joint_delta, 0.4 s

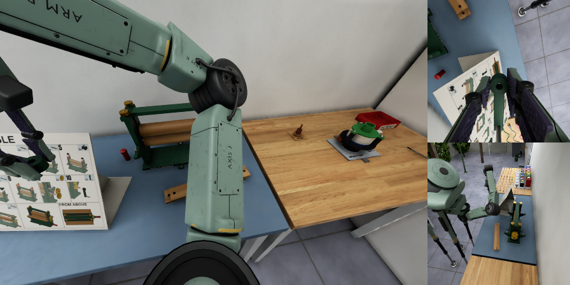R joints 19 117 -45 107 -49 113 -140, 444 245 330, 2 12 -99, -94 34 2, 23. Torso joints 599. Base. Camera 237 -15 514, 72 -13 -68, -18 -98 0

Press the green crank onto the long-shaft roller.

R652433560544501469556477 B500500500
